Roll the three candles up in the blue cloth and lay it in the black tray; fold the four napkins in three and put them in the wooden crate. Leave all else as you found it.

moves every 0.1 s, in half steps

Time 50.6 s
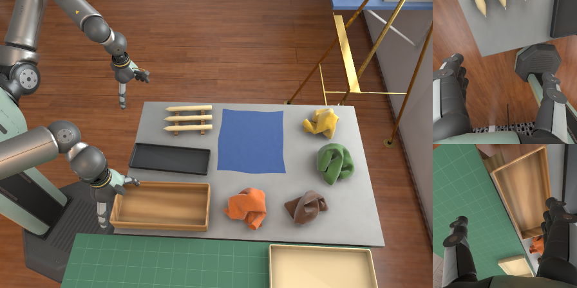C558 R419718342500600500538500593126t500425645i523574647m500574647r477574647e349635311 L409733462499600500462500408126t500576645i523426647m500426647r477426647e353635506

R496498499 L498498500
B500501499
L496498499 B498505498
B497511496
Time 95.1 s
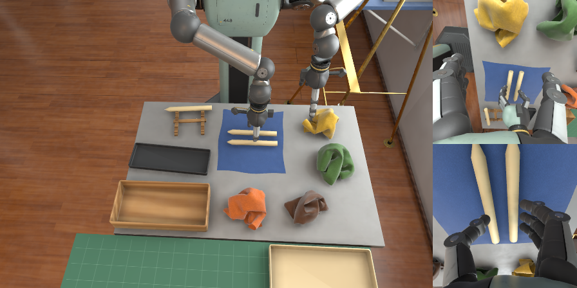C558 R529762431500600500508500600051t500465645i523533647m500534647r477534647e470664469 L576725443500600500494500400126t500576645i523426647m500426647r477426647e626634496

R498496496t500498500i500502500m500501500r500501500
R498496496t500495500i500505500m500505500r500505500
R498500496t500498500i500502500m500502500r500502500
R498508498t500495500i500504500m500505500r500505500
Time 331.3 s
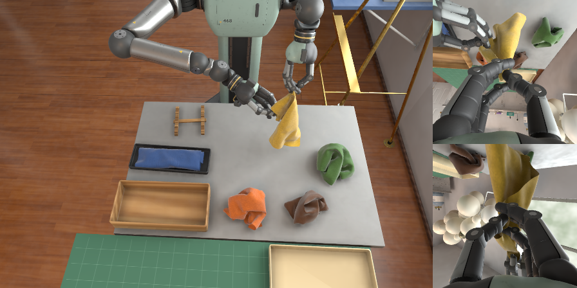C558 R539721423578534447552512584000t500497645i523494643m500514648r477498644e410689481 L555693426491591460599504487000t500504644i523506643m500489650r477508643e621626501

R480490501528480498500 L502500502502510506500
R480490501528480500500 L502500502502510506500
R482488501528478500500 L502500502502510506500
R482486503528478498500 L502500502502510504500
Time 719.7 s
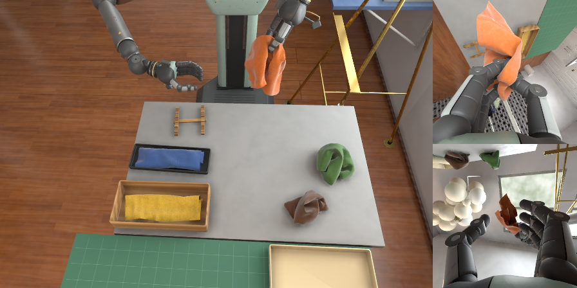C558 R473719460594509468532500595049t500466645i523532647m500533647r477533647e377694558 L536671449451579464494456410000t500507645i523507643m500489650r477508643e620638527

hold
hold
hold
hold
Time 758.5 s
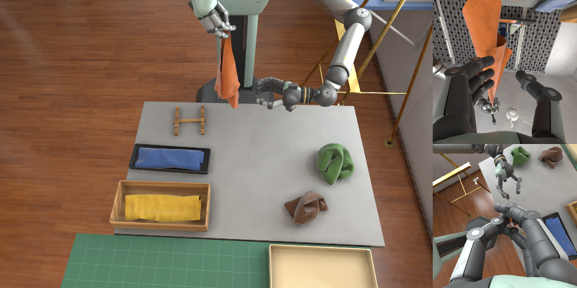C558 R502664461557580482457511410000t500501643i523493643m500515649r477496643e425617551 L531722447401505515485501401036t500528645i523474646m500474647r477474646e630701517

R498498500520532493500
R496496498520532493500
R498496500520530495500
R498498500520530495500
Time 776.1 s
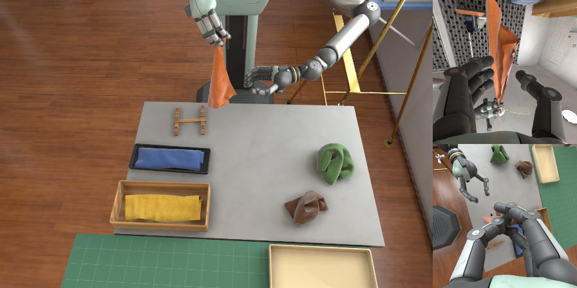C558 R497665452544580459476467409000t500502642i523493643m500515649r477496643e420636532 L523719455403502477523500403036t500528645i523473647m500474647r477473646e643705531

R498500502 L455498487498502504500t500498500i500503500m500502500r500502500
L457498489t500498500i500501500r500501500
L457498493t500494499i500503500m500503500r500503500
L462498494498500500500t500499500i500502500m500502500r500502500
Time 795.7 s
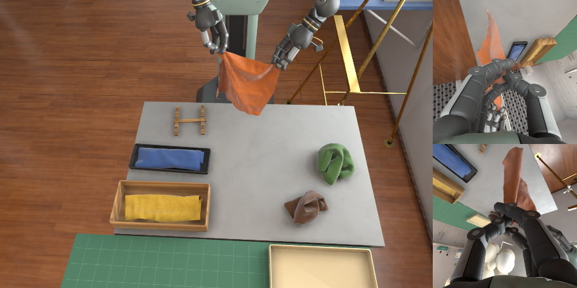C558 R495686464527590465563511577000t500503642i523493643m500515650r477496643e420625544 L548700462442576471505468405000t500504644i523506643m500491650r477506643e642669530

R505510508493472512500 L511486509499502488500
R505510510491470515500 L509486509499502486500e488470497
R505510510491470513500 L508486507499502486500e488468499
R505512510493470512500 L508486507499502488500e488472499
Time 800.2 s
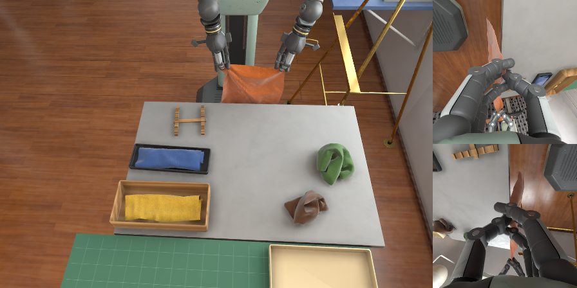C558 R498727484519595476506523597000t500503642i523493643m500515650r477496643e423630536 L556728483468593480493477403000t500504644i523506643m500491650r477506643e643659536

R496532462494500498500e510520473 L498534462494500500500
R498530462494500498500 L498532462494500500500
R495530460494500500500 L497530460492500501500
R495526458494498500500 L497526458
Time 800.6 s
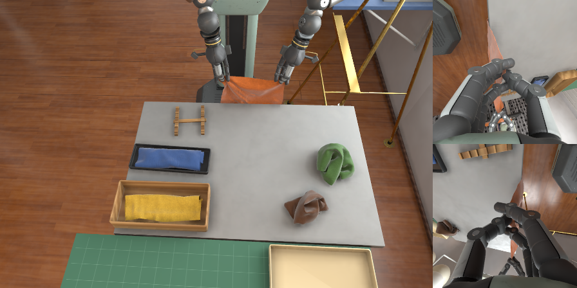C558 R498734475519594472506527596000t500503642i523493643m500515650r477496643e425634530 L556736474467591476493473404000t500504644i523506643m500491650r477506643e641661532

R495522456494500500500 L497522456494498500500
R497522456494500500500 L495520454494500500500
R497520454494500500500 L495520454494500500500
R495520454496500500500 L497520452494500500500
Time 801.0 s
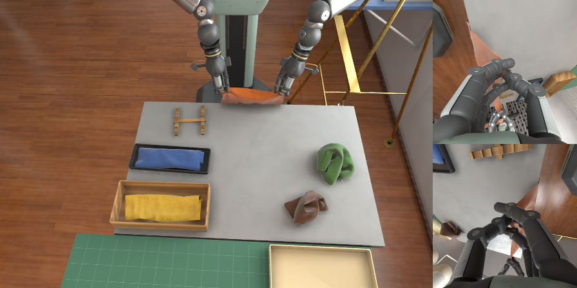C558 R497739465518593469506531595000t500503642i523493643m500515650r477496643e428638525 L555741464467590473494469405000t500504644i523506643m500491650r477506643e638664527

R495520454496500500500 L497520454
R497518452494500498500 L497520454494500500500
R497516452494500498500e504536476 L497516452494500498500
R495514452494500500500e504536476 L497514452494500498500
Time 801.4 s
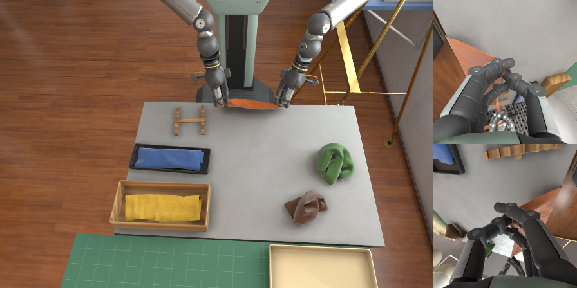C558 R496744454519592466506534594000t500503642i523493643m500515650r477496643e429644521 L555745453467589470494466406000t500504644i523506643m500491650r477506643e634666523

R495514452492500501500e513528479 L495512452492500501500
R495512452492500501500 L495512452492498501500
R497510456492500501500 L497510456492500501500
R497506460 L497508460494500500500
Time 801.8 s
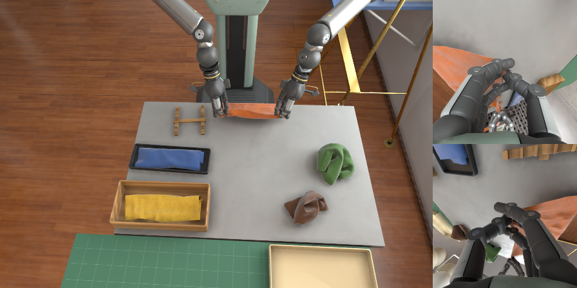C558 R496747443518590461505538592000t500503642i523493643m500515650r477496643e432649517 L554749442467588466494462408000t500504644i523506643m500491650r477506643e630668518

R496506470496500500500 L496504470496500500500
R497504480496500500500 L497502478496500500500
R497500490496500500500e499516492
hold
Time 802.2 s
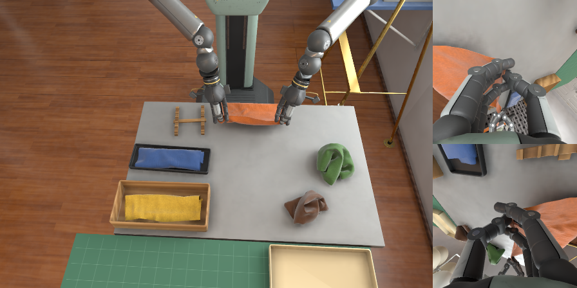C558 R495748438518590459505540591000t500503642i523493643m500515650r477496643e433652515 L553750437466587464494460409000t500504644i523506643m500491650r477506643e628669516

hold
L498498502
hold
hold
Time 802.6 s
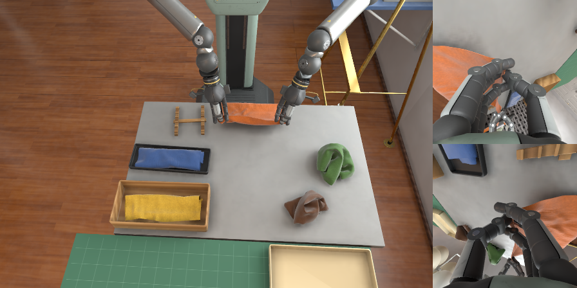C558 R495748438518589459505541591000t500503642i523493643m500515650r477496643e433652515 L553750437466587464494459409000t500504644i523506643m500491650r477506643e628669516

hold
hold
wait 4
R498500498 L500498498
R498500494 L499498492
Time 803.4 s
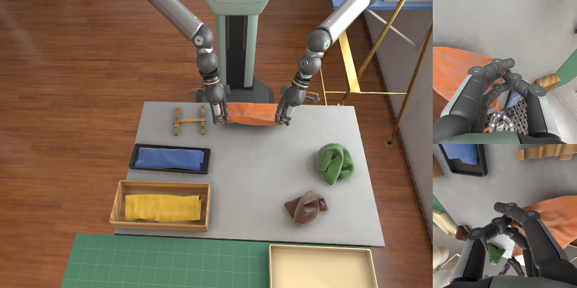C558 R495748437518589459505541591000t500503642i523493643m500515650r477496643e433652515 L554750436466587464494459409000t500504644i523506643m500491650r477506643e628669516

R497500492 L499498488
R497500490500500498500 L501500488
R497500490 L501500488
R497500492 L499498492
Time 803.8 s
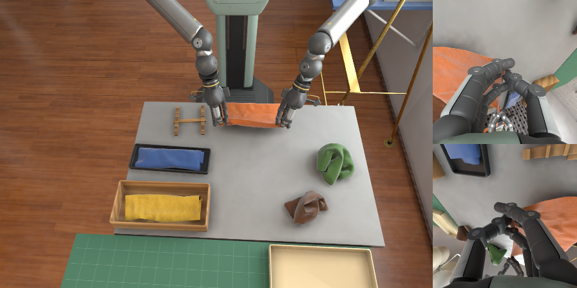C558 R495748435519589459506541591000t500503642i523493643m500515650r477496643e433653515 L554750433466587464494460409000t500504644i523506643m500491650r477506643e626670515

L500498496
hold
hold
hold
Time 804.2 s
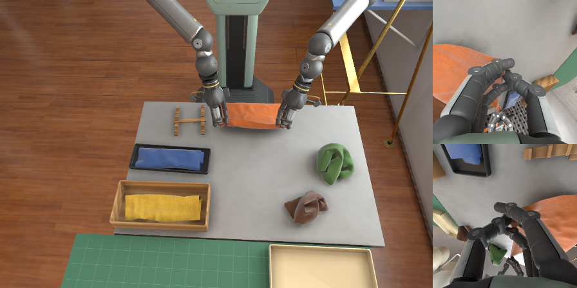C558 R495749434519589459506541591000t500503642i523493643m500515650r477496643e434653514 L554750432466587464494460409000t500504644i523506643m500491650r477506643e626670515

hold
hold
R500498502
hold
R498500498 L498498500498498500500
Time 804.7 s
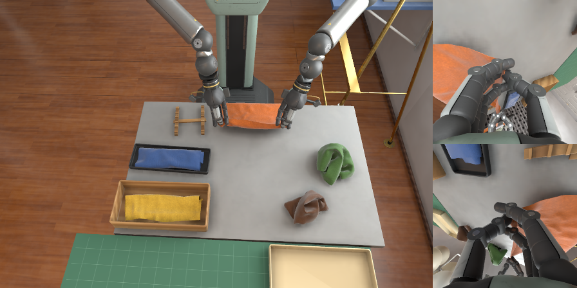C558 R495749434519589459506541591000t500503642i523493643m500515650r477496643e434653514 L554750432466587464494460409000t500504644i523506643m500491650r477506643e626670515

R498502494498502500500 L498500498496498498500e494496496
R498506498496502500500 L498506502496500498500
R499510508494500500500 L499510510494500500500
R499514516494500500500 L501516518494500500500
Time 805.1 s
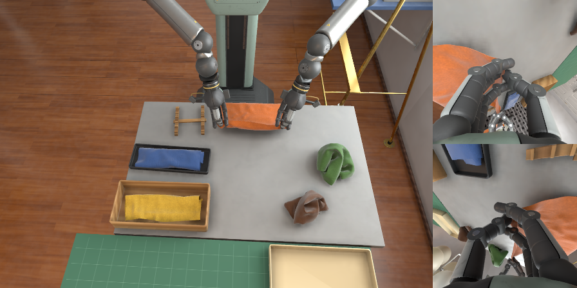C558 R495750434518588457506543590000t500503642i523493643m500515650r477496643e433654514 L554752433467586461495457410000t500504644i523506643m500491650r477506643e627670515

R501516522492500501500 L500518524492500501500
R502518526492500501500e480522497 L500518526492500501500
R502518530492500501500e478526497 L500516528492500501500
R500516530492500501500 L500514528492500501500
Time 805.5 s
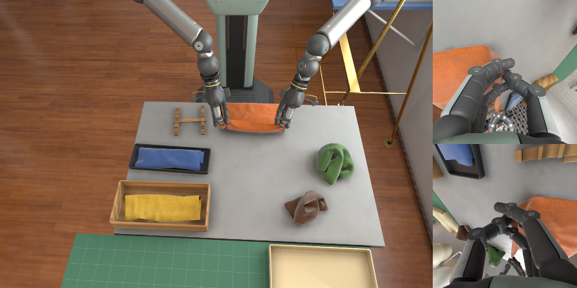C558 R495754439517586452506548588000t500503642i523493643m500515650r477496643e429658514 L554756438467583456495452413000t500504644i523506643m500491650r477506643e631673518

R500514530490500501500 L500516530492500501500
R500514530490500501500 L500516530490500501500
R500514530492500501500 L502516530490500501500
R502514530492500501500 L500514530490500501500
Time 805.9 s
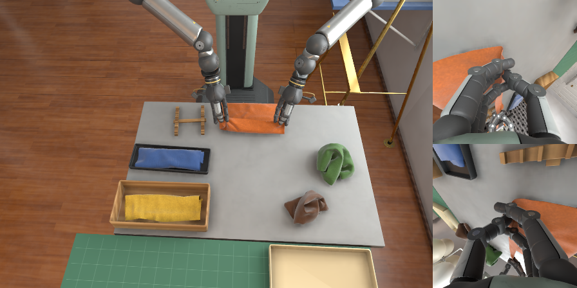C558 R495758445517583446506554584000t500503642i523493643m500515650r477496643e427659515 L554759443466580450495446416000t500504644i523506643m500491650r477506643e636676522

R502514530490500501500 L500514530490500501500
R500512530490500501500 L500514530490502501500
R500512530490500501500 L502512530490502501500
R500512528490500501500e488524497 L502512528492500501500
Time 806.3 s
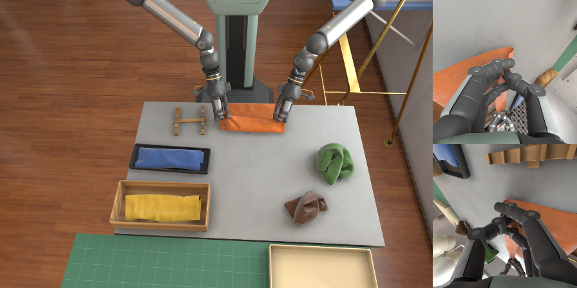C558 R496761450517578440506560580000t500503642i523493643m500515650r477496643e425660515 L555762449466576444495440421000t500504644i523506643m500490650r477506643e640679526

R502512526492500501500e484528497 L500512526492500501500
R499508520494500500500e492522497 L499508520494500498500
R499504516494500500500 L499506516496500500500
L499502512496500500500
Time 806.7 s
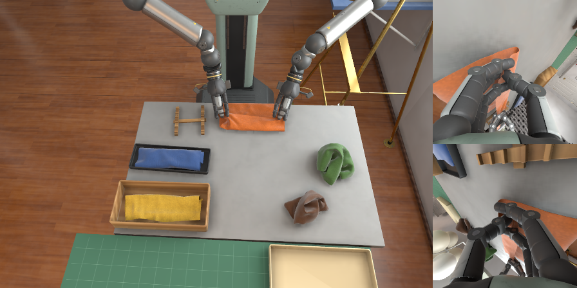C558 R496762454516576437505563577000t500503642i523493643m500515650r477496643e423664514 L555764453466573441495436423000t500504644i523506643m500490650r477506643e643682528

R500500506 L500500506
hold
hold
hold
R498500504 L498498504
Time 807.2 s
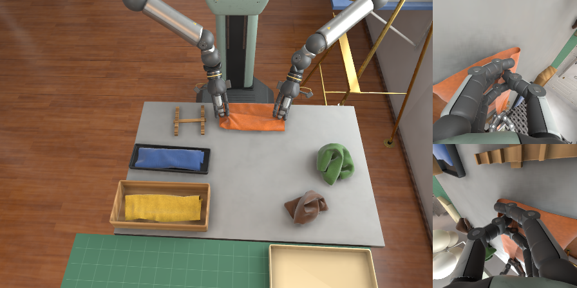C558 R496763455516575436505564577000t500503642i523493643m500515650r477496643e423665514 L555765454466573440495435424000t500504644i523506643m500490650r477506643e643682529

R498500506500498500500 L499498508
R499500510 L499498510502502500500
R497498510t500509495 L499498510i500499500m500518492
R499498508t500503497i500505501m500485494r500504501 L501496508t500492495i500495501m500513494r500496501
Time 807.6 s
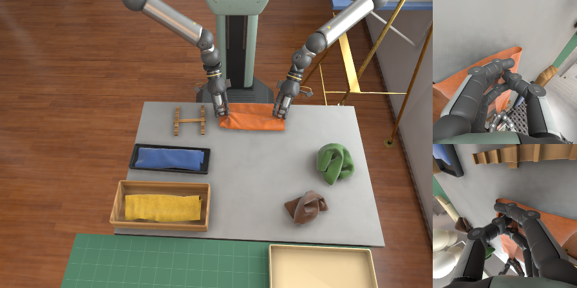C558 R496763457517575436505564577000t500503642i523493643m500515650r477496643e423665514 L555765455465573441495436423000t500504644i523506643m500490650r477506643e643682529

R498496506t500497501i500508503m500486496r500506503 L500496506t500497499i500493503m500510496r500493503
R500496506t500489503i500514504m500492497r500511503 L500496506t500505501i500488504m500502497r500487504
R498496506t500491503i500509503m500489497r500506502 L498496506t500503501i500493503m500505497r500491503e498494498
R499496508t500488503i500508501m500492496r500507501 L498496506t500507501i500492501m500503496r500491501e498494498
